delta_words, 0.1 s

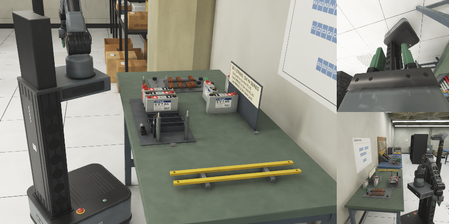R -604 577 2169, 0 100 0, 99 0 12, 41. Base. Camera 739, 2 42 91, 100 -4 0

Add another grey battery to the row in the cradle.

R left 1 B546501533
